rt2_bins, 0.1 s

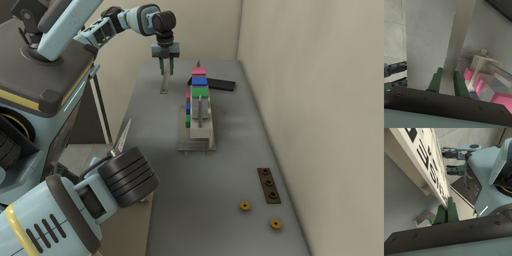R 331 -288 246, -41 57 -71, -87 -1 50, 3. L 403 380 192, 0 0 -100, 100 -2 0, 27. Base. Camera 511 -678 690, 0 80 -60, 100 0 0

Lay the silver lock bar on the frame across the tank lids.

0 128 128 128 128 128 128 255 140 117 139 128 127 129 216 128 128 128
